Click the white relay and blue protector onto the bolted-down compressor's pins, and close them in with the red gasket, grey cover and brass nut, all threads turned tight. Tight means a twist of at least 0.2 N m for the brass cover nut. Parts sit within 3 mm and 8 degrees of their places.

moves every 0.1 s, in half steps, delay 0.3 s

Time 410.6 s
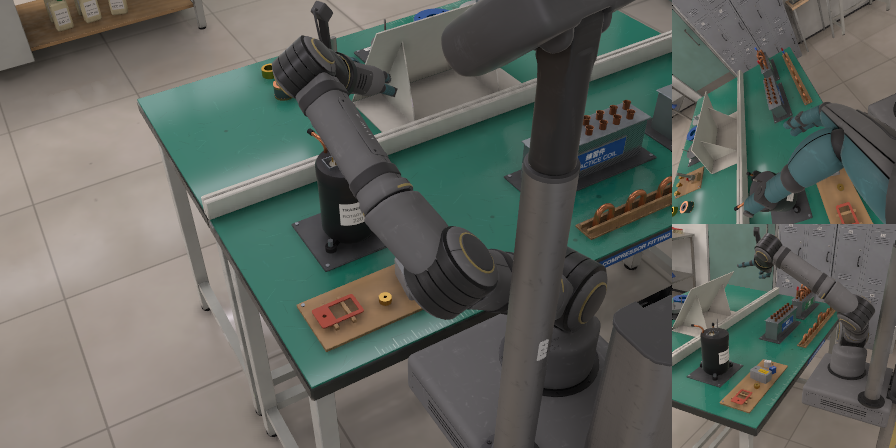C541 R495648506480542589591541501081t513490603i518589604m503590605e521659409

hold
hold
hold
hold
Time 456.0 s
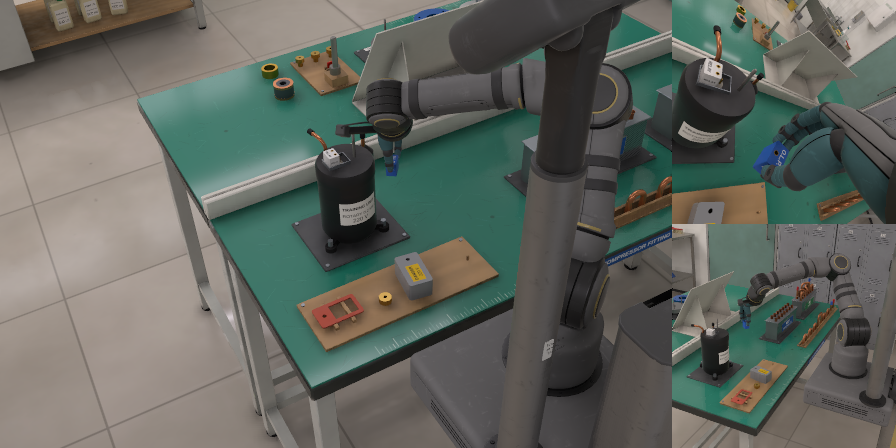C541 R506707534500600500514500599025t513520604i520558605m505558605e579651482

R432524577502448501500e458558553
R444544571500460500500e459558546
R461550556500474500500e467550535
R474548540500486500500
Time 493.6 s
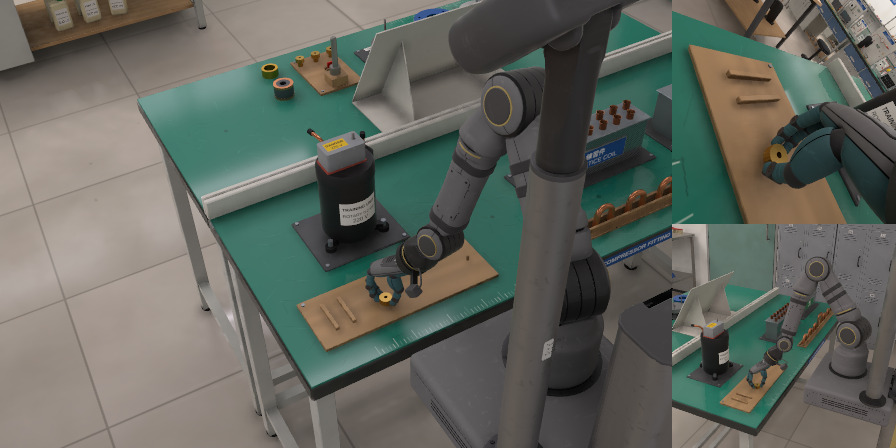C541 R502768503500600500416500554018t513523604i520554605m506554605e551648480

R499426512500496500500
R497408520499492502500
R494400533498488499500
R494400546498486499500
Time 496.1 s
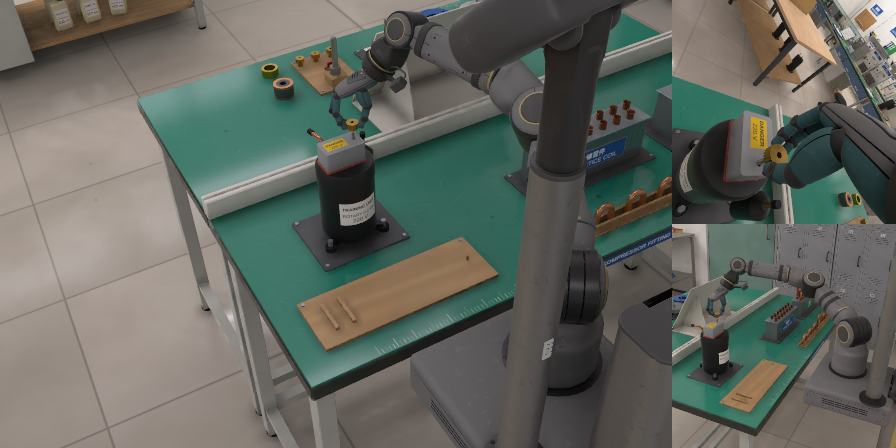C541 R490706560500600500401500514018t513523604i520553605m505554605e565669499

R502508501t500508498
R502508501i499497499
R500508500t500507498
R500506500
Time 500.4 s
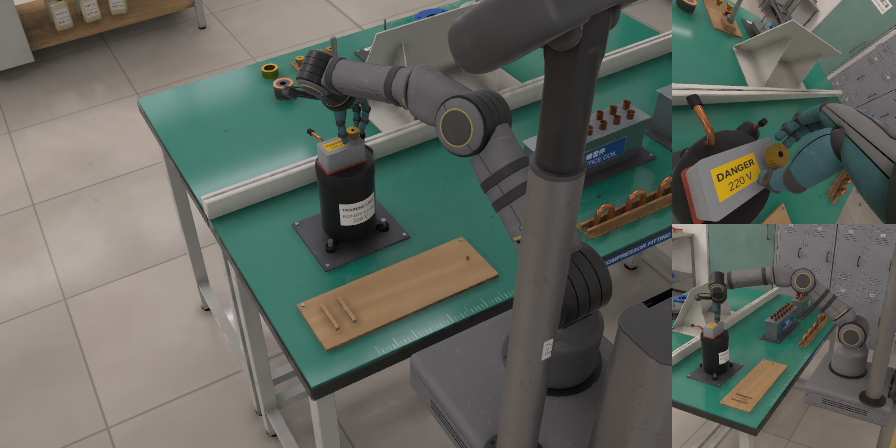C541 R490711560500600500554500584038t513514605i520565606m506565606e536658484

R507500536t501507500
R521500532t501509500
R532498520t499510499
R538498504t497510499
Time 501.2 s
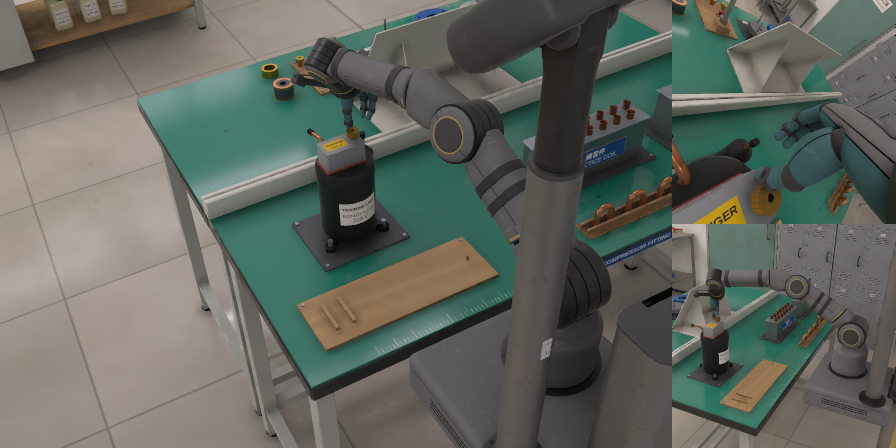C541 R494711569500600500555500584036t517516604i520565606m506565606e535664488

R483500474t499495501
R472500483t501494501
R465500496t503492501
R469500511t505492501
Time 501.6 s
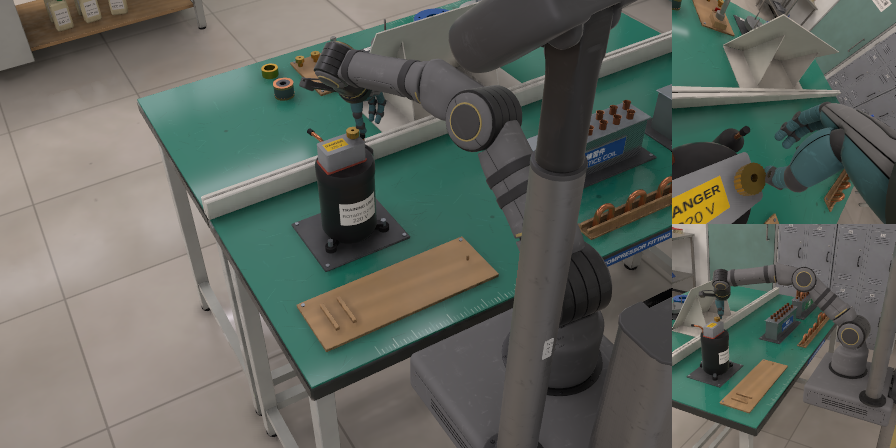C541 R497711565500600500555500584032t510520604i520565606m506565606e540657485

R473500525t508494501
R488500534t510500501
R503500538t509505500
R519500530t505508500
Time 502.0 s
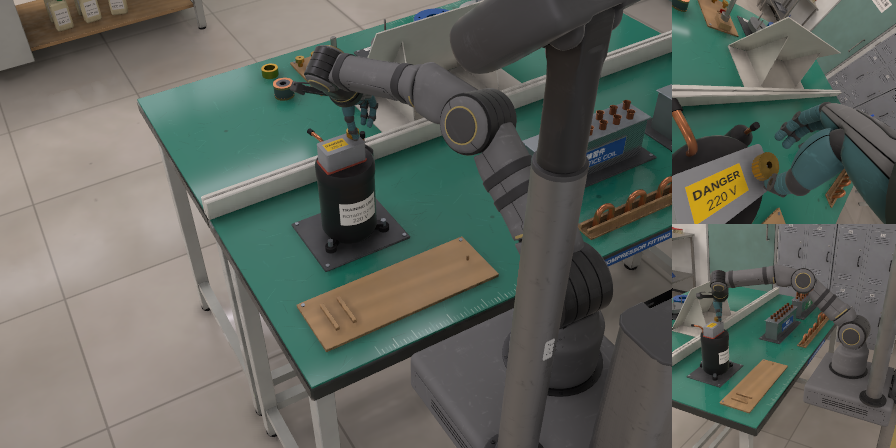C541 R493711563500600500554500584041t505511604i520565606m506565606e537659485

R531498519t502508500
R534498502t499506500
R534498489t497505500
R524500476t494502499
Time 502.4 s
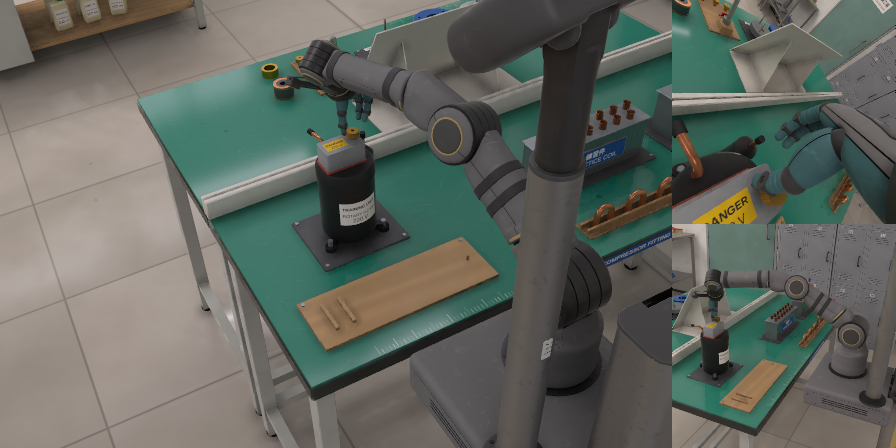C541 R492711569501600500555500584043t517510605i520565606m506565606e534665488

R512500469t492499500
R496500466t492496500
R481500470t494493500
R469502481t496491501
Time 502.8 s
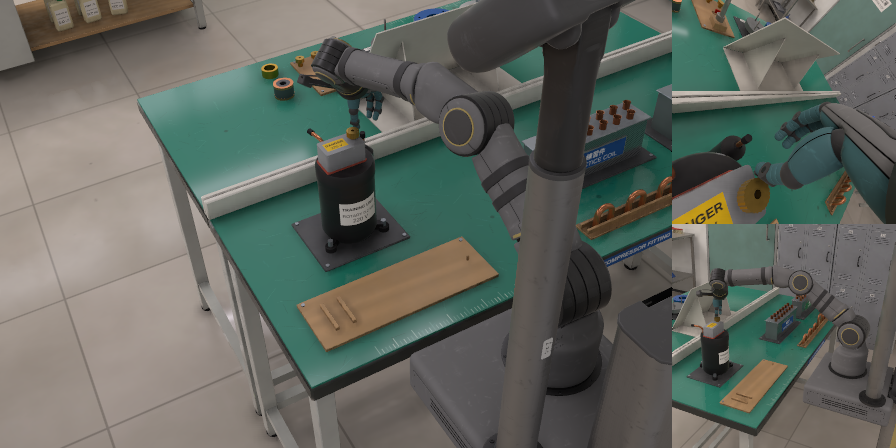C541 R497711568500600500555500584033t519519604i520565606m506565606e538660487

R462502493t499490501
R465502508t503491501
R473502522t506494501
R488500531t510499501
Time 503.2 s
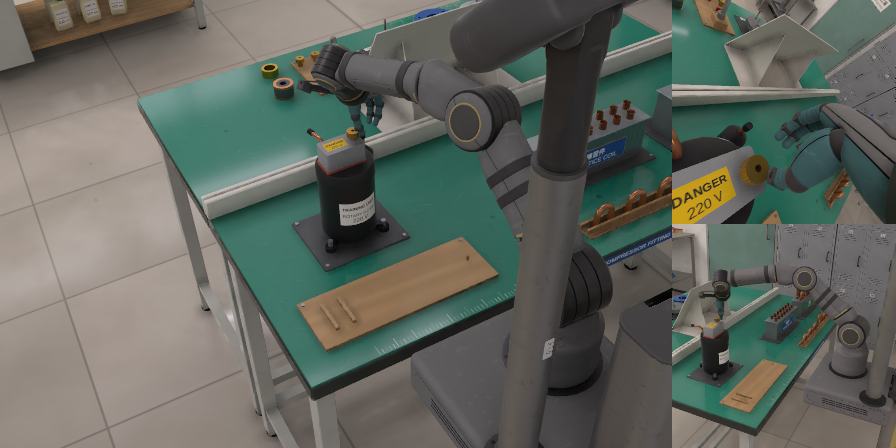C541 R496711563500600500555500584033t508519603i520565606m506565606e539657485

R504500537t510504501
R519500530t508508500
R530500521t504510500
R536500506t501511499
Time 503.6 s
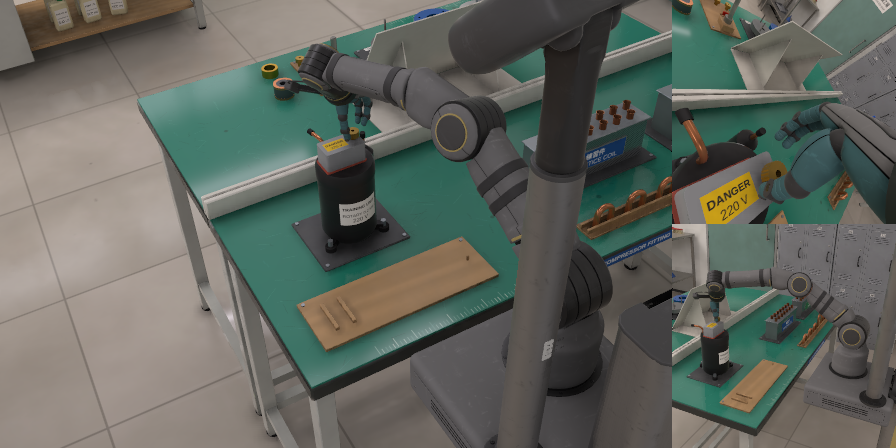C541 R491711565500600500554500584048t508505604i520565606m506565606e534663487

R535498492t498509499
R526498477t494506500
R513500467t493502500
R496500466t493498501
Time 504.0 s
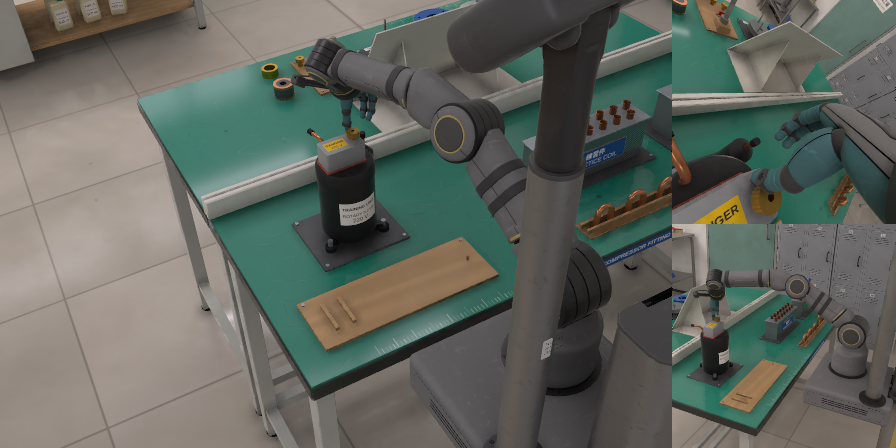C541 R494711569500600500555500584040t520512604i520565606m506565606e535664488

R482502471t494495501
R469502481t495492501
R462502493t499489501
R465502508t502489501
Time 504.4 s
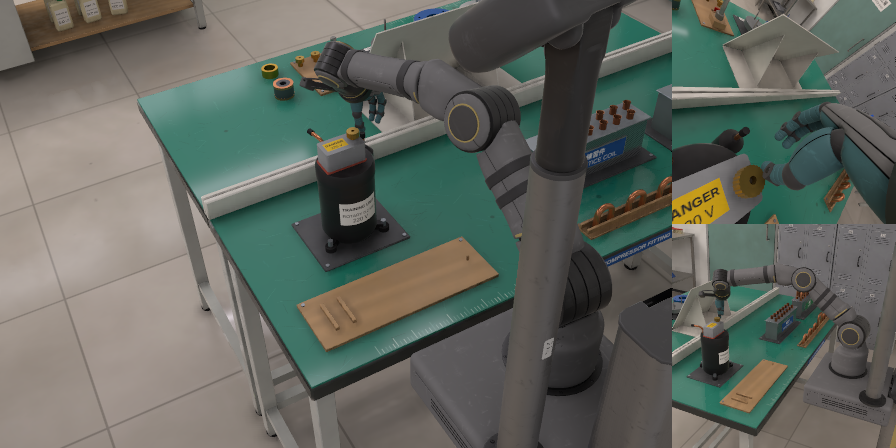C541 R498711565500600500555500584030t514523603i520565606m506565606e539657485

R470500522t508490501
R482500532t513495501
R500500536t515502501
R518500532t512508501
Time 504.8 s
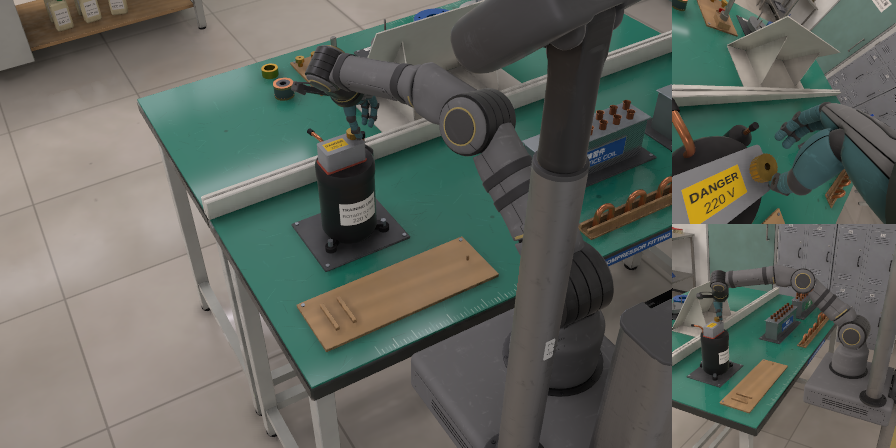C541 R493711563501600500555500584038t501514603i520565606m506565606e536659485

R530500521t506510501
R535500504t501509500e532480502
R531500489t498506500e536466493
R524498476t495504500
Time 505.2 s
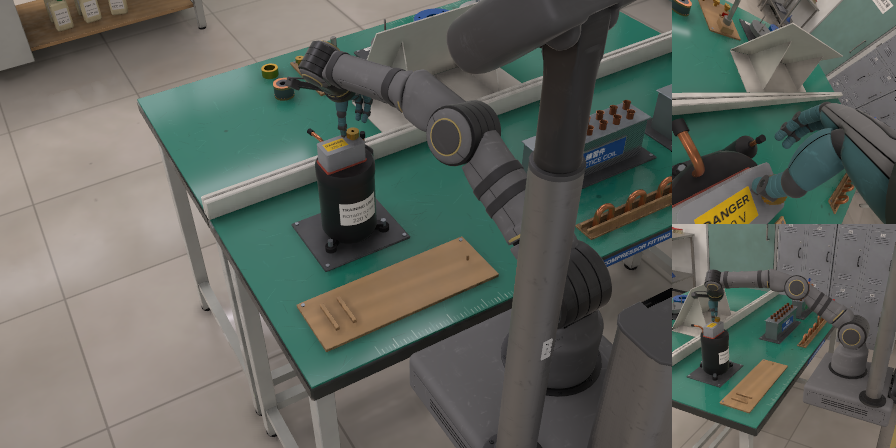C541 R491711568500600500555500584046t517506604i520565606m506565606e533665488

R513500467t493501500
R496500466t491497500
R481502470t491494500
R468502480t494491501
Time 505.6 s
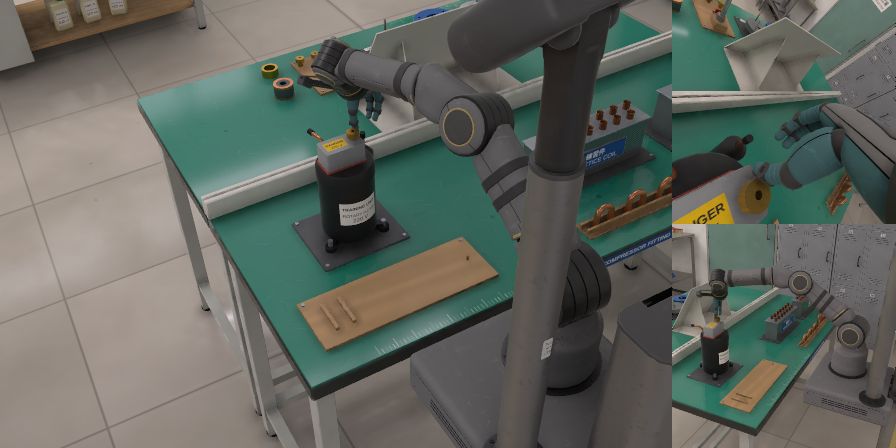C541 R497711568500600500555500584034t521519604i520565606m506565606e538660487

R461502488t498488501
R463500486t502488501
R466500481t507490501
R480498484t509495501
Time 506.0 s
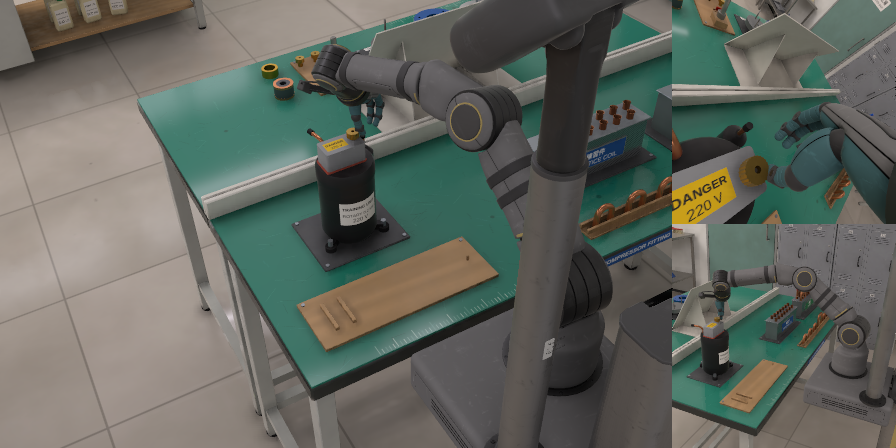C541 R496711563500600500555500584031t508522603i520565606m506565606e539657485

Rt504501500
Rt502504500
Rt500505500
hold
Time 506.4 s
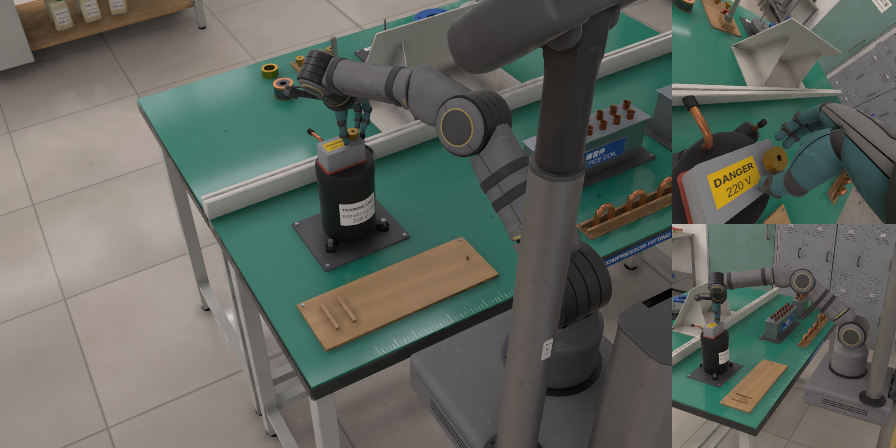C541 R490711561500600500555500584043t511509604i520565606m506565606e536658484

R502500501t500502500
R510500510
R514500521
R509500530
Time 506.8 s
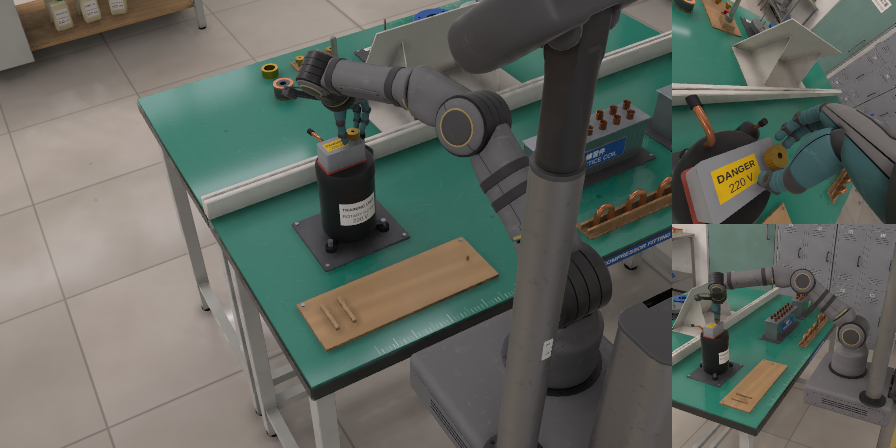C541 R490711560500600500555500584039t513513605i520565606m506565606e536658484

R500500533
R500500536
R507500536t502507500
R521500532t501509500
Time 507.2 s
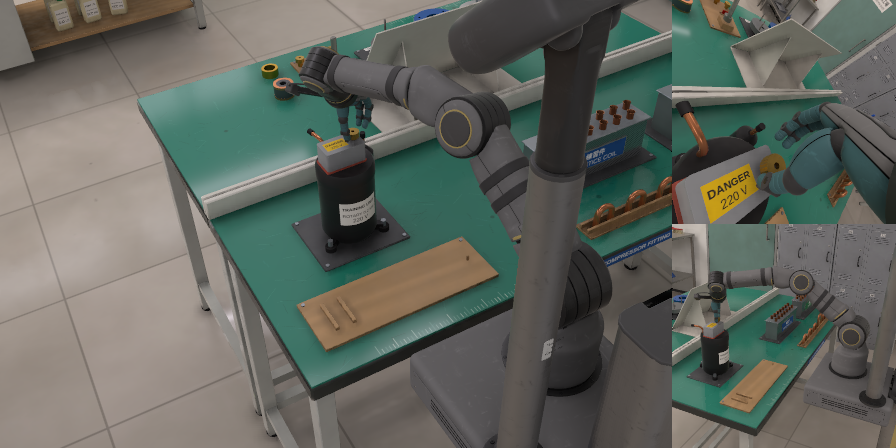C541 R491711563500600500555500584043t511510605i520565606m506565606e536660485

R532500520t499510500
R538498504t498509499
R536498490t496507499
R524498476t495503499
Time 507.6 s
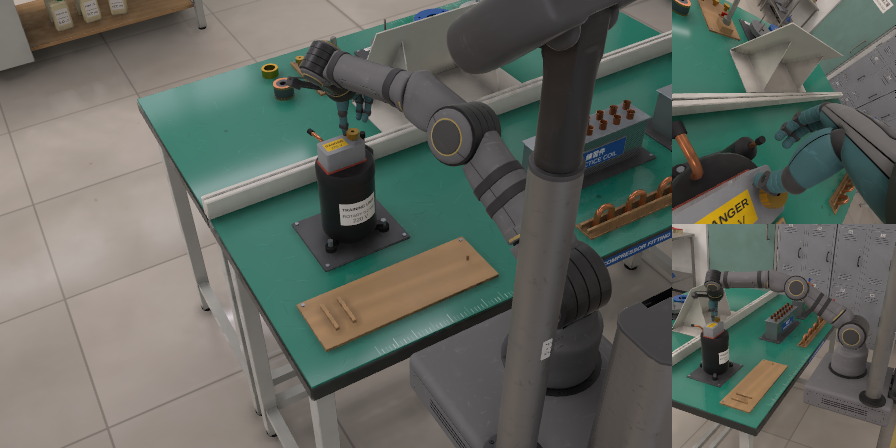C541 R492712569500600500555500584041t516511605i520565606m506565606e533665488

R512498469t497499500
R496498469t499496500
R484500472t499493501
R471500482t500492501
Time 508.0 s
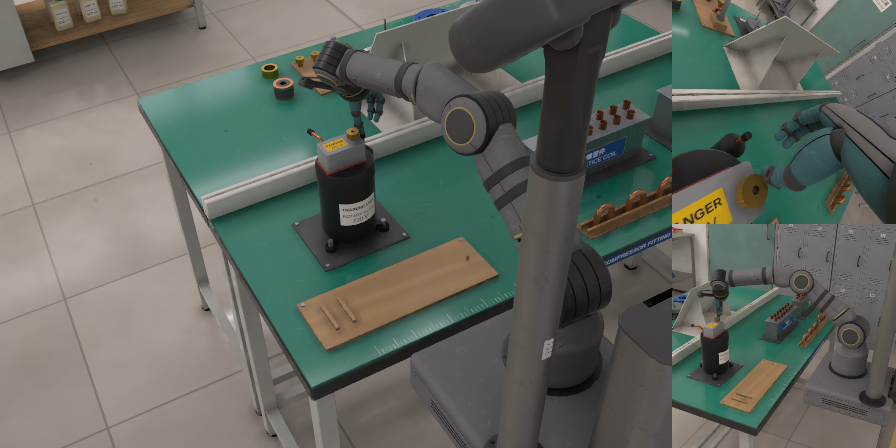C541 R497711567500600500555500584032t513520604i520565606m506565606e538660487

R463500492t502490501
R463500489t505491501
R466500481t509493501
R480500484t509498501
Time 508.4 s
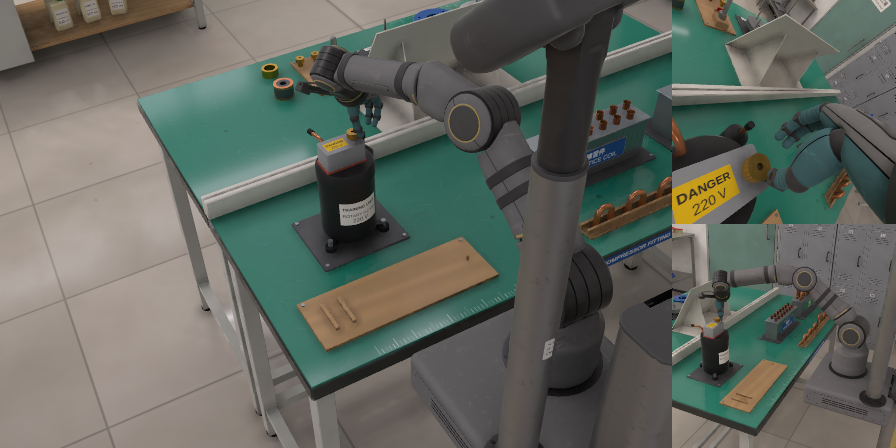C541 R495711563501600500555500584034t507518604i520565606m506565606e539657485

Rt502502500
Rt499504500
hold
hold
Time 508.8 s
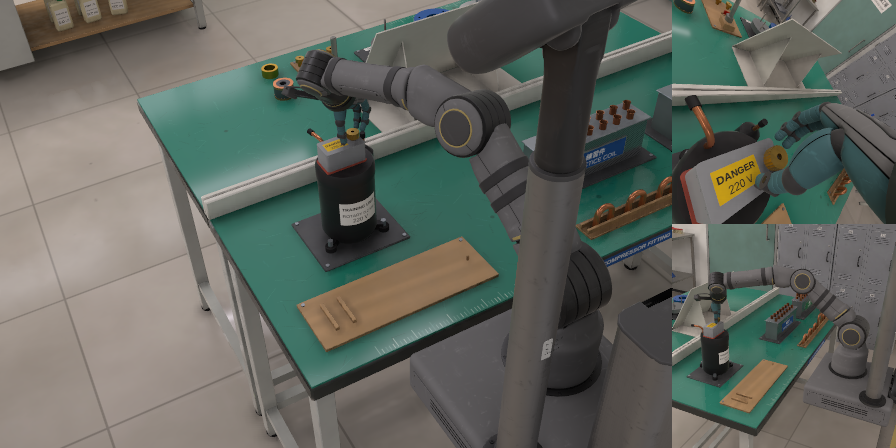C541 R490711560500600500555500584042t514510605i520565606m506565606e536658484

R502498501499452502500t500503500i500496500m500497500e545466492
R503498500499406502500i500498499m500498499
R504496498502374501500t500508499i500496499m499495499
R502496497502366501500t500501500i500499500m500499500
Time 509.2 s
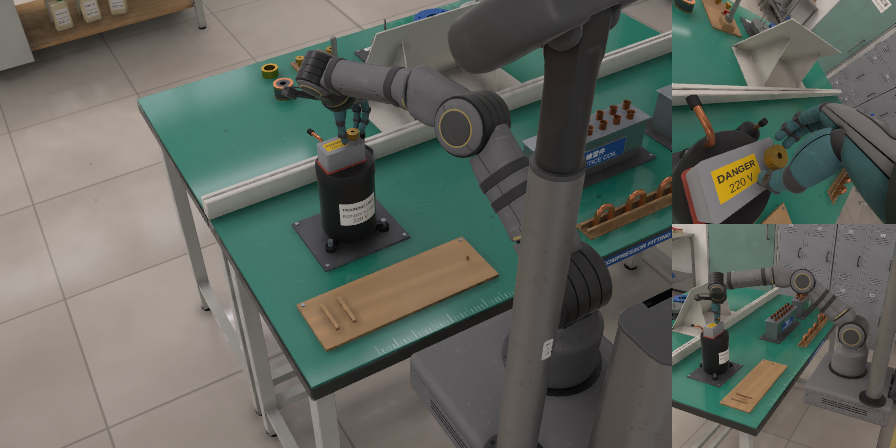C541 R490711560500600500554500584039t513514605i520565606m506565606e536658484

R501498498500364500500t500506499i500496500m500496499e603490515
R502498501500362500500t500499500i500500501m500501500
R503496502500364503500
R503494505501364506500i500501500
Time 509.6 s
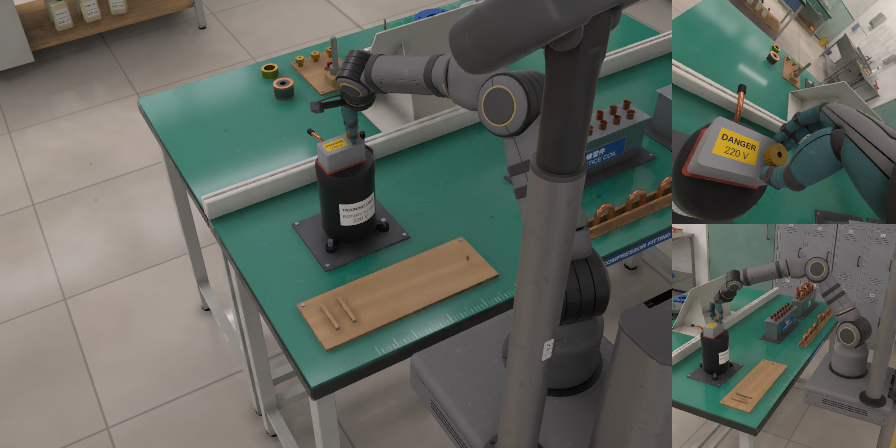C541 R490711560501600499483501598031t513518604i520561605m505561605e550649481

R503496505501364506500
R503500505501370506500t500502500i500495499m500498500
R503504502499408504500t500505500i500495500m500496500
Rm500496500
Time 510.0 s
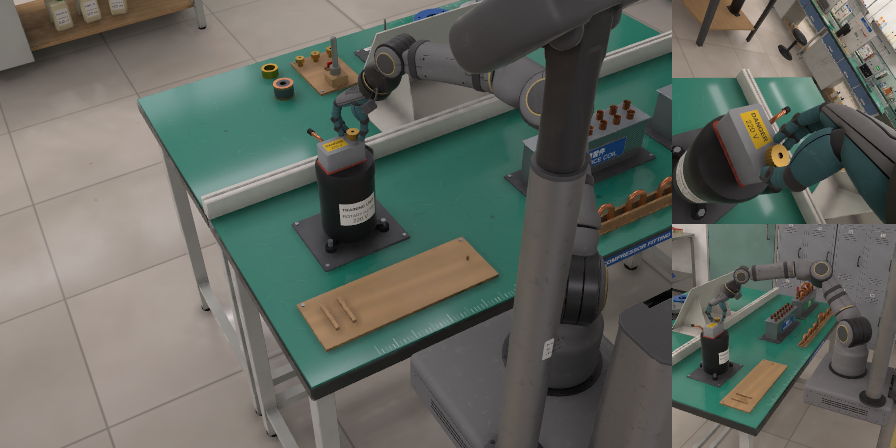C541 R490711560502600500415502553031t513518604i520561606m505561605e567657491

R503502500t500504500i500496500m500496500
Rt500504500i500495500m500496500
R500500500500500500500t500499500i500499500m500496500
Rm500495500
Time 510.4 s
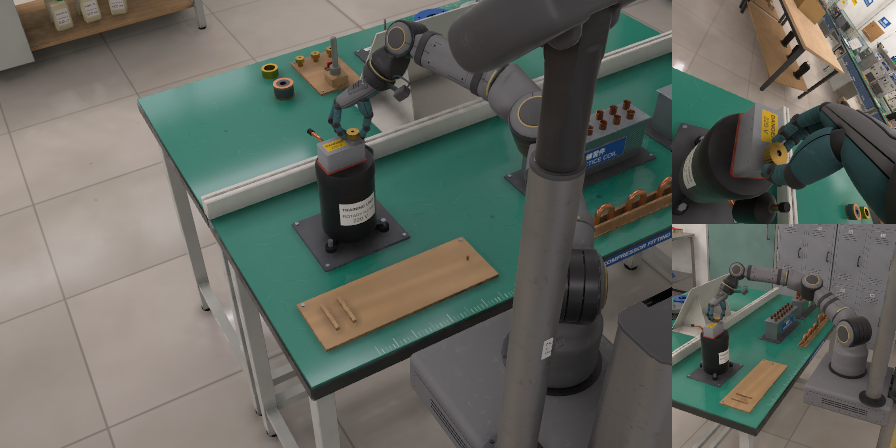C541 R490712560500600500400500506023t513522604i520556605m505558605e565672500

Rt500506499i499496499m500499500
Rt501512497i499493498m500496498
R503500500t501513497
R502500501500506500500i499493498m500495498
R500498500500538500500e530472485
R501498498500576500500
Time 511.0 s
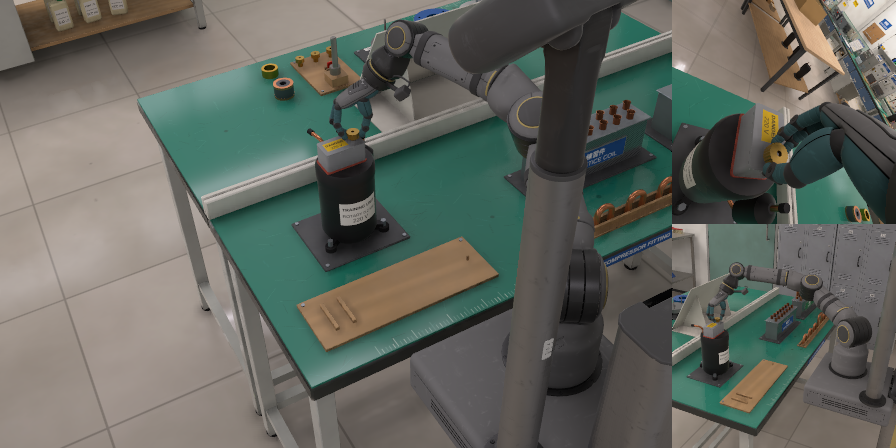C541 R490712560500600500400500505019t513523604i520555605m505554605e564673500

R501498498500602500500i499493498
R500500497500610500500
R500502497500612500500t502513496i499492498e453408430
R500500500500614500500t503512497i498493498
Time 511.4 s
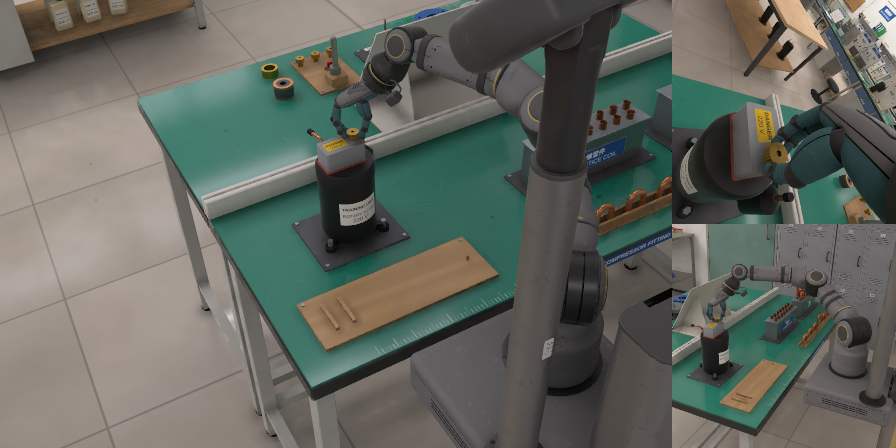C541 R490712560500600500406500533018t512523604i520554605m505554605e568668498

R500500500500614500500t504514496i498493498m500494498
R499498502502614501500t505515496i498492498m499493497
R499498502502614501500i498491497
R499498502501614498500
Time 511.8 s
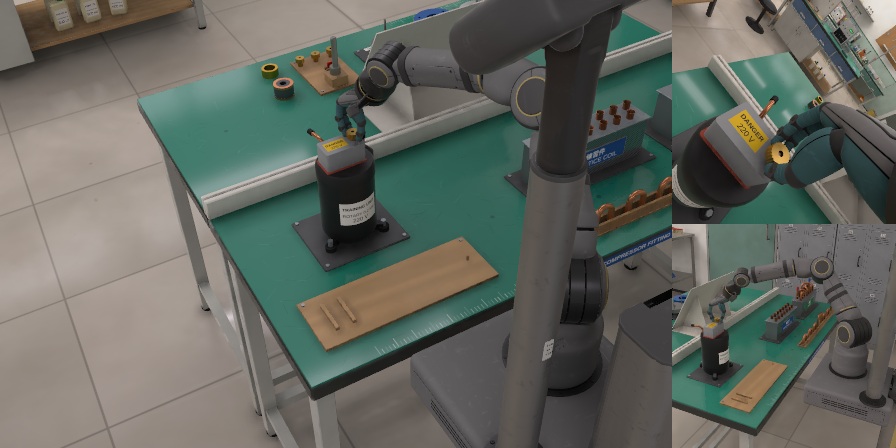C541 R490712560501600499448501586018t511524604i520554605m505555605e563652486

R499498502501614498500t504516495e417544519
R499498502501608498500
R500498500501576498500
R500498500501540498500
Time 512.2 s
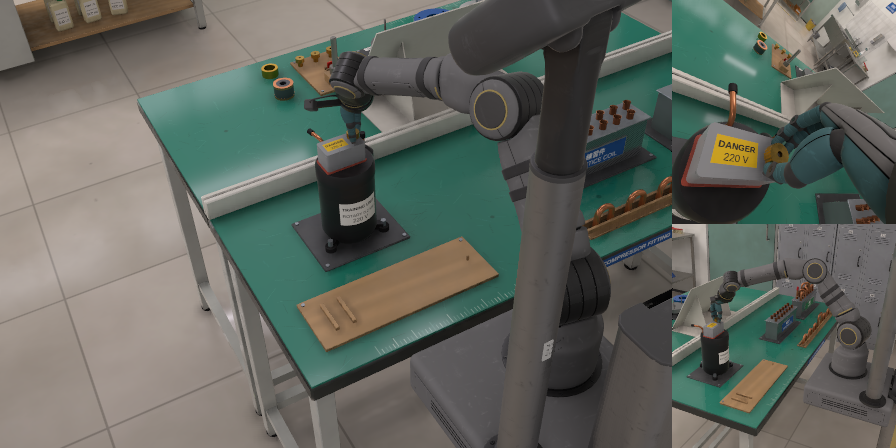C541 R490712560499600499515501599018t512523604i520554605m505553604e547650481

hold
hold
hold
Rt503513497i499494499m500496499
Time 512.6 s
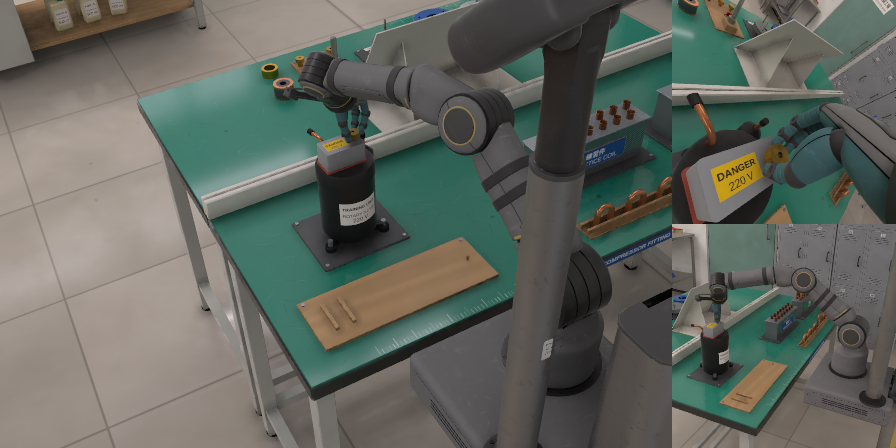C541 R490712560500600500554500584018t512523604i520553605m504553604e537657484

Rt501504499i500498499m500499499
Rt500499500i500501500m500501500
R500500500t500499500
Rt500498500i500502500m500501500
Rt501498500i500502500m500502500
Rt501495500i500505500m500505500
Rt501496500m501506500
Rt501498500m501504500
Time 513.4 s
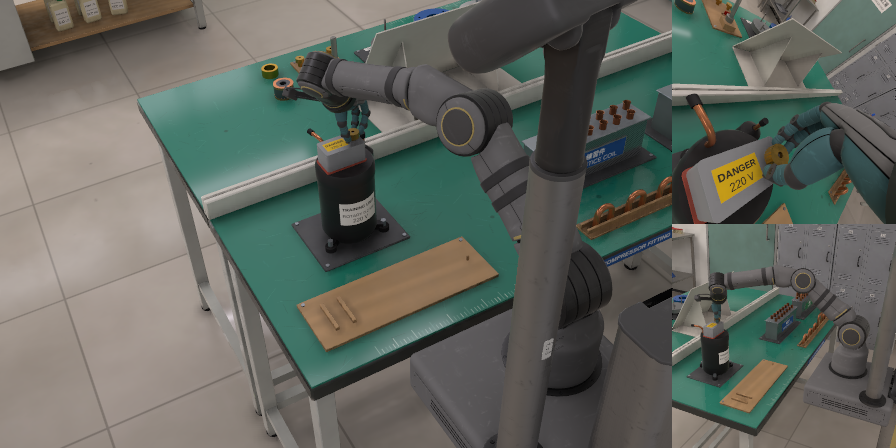C541 R490712560500600500554500584022t511521604i520555605m504555605e536658484

hold
R502498501500492500500i500501500
R503496502500454500500
R503494502500410500500
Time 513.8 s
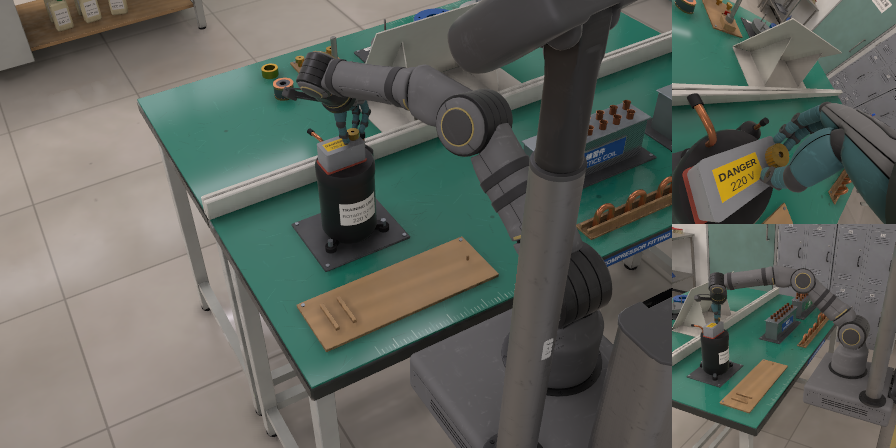C541 R490712560500600500554500584031t512517604i520560605m505561605e536658484

R504492498500378500500
R502496497499366502500e600460492
R502498497499364502500
R502498501500364500500
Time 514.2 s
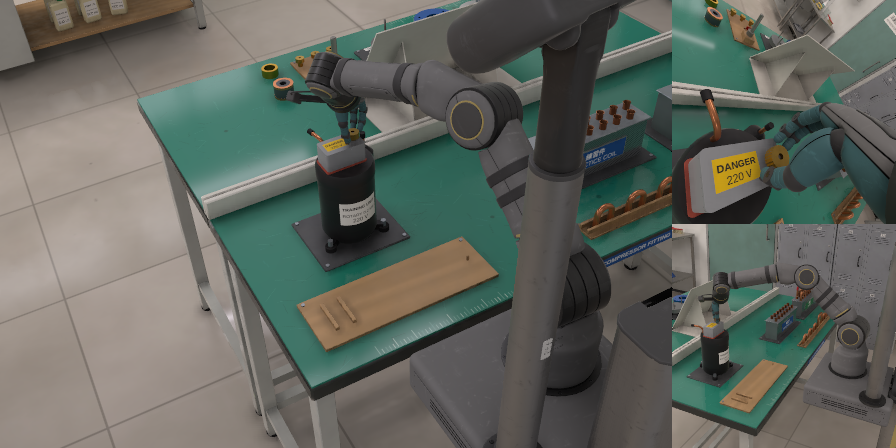C541 R490712560500600500533500594031t513518604i520561605m505561605e542653482

R500496503502364501500
R502494504502364504500e585600582
R503496505501364506500
R505500507499370504500t500503500i500497500m500498500
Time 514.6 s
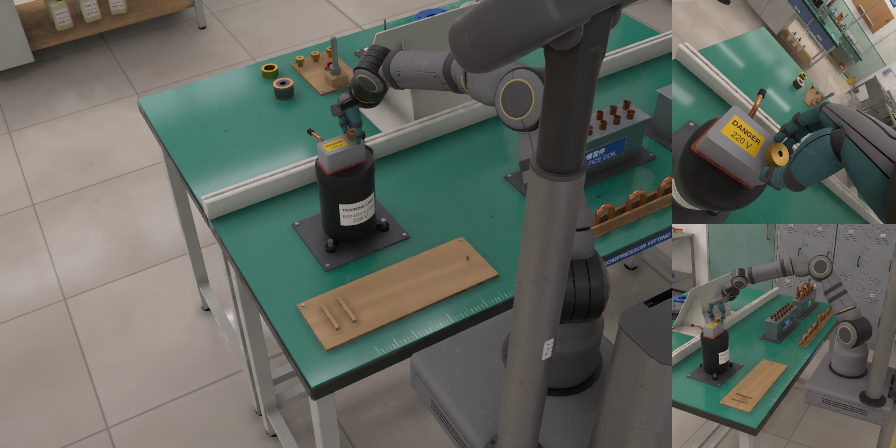C541 R490712559502600499453502588031t513518604i520561605m505561605e559649484

R505506504499408504500t500505500i500495500m500496500
Rt500505500i500495500
Rt500505500i500495500m500496500
Rt500504500i500495500m500496500
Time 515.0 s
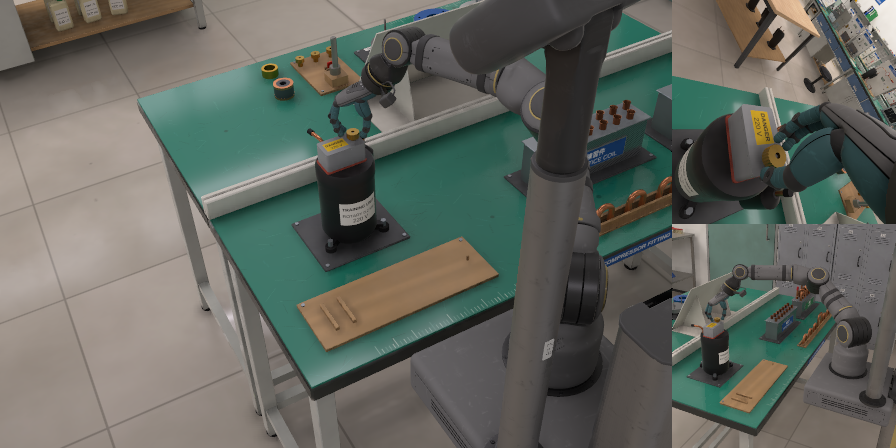C541 R490711560501600501403501525030t513518604i520560605m505561605e568668498

Rt500499500i500499500m500496501
Rm500496501
Rt500504499i500496499m500500499
Rt501511497i499493498m500497498
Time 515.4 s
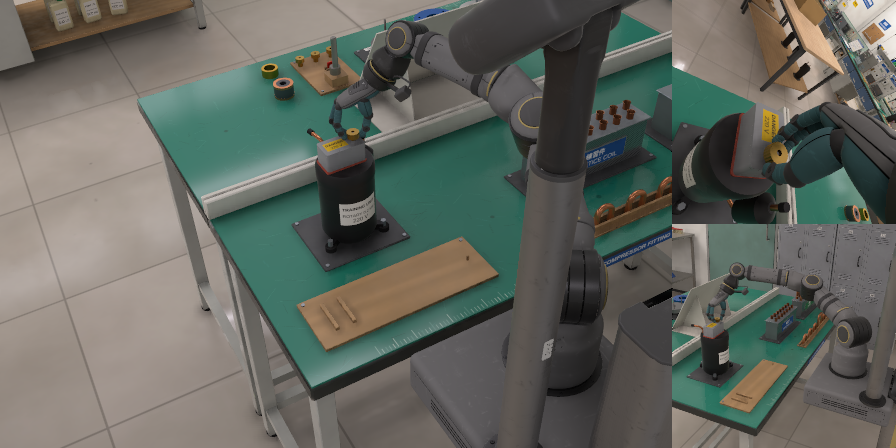C541 R490712560499600501400499505021t513523605i520556606m505556605e565673500

hold
R502498501500506500500t501511497i499493498m500496498
R500498500500538500500t501511497
R500498500500574500500
R501498498500602500500t501512497i499493498
R500500497500610500500
R498500499500612500500e452408432
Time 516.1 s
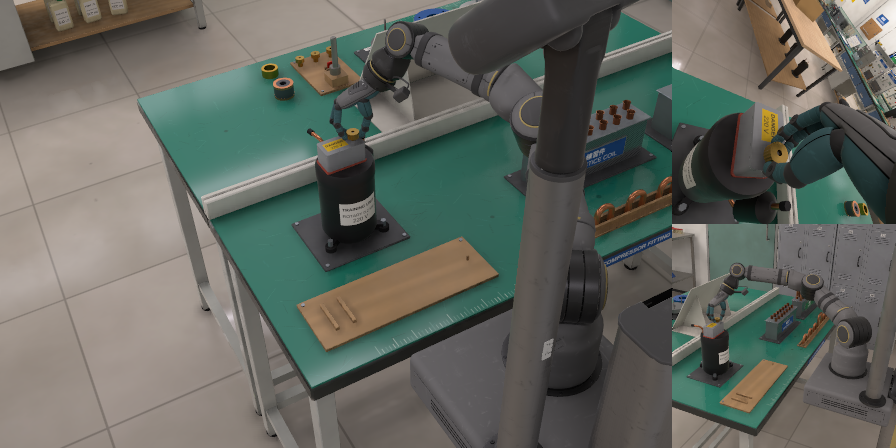C541 R490712560500600500401500512018t513524604i521555605m505554604e566671499

R500498500499606502500t504513497i498493498m500495499
R502496501500576503500t505514496i498492498
Rt506516495m499493498
Ri498491497
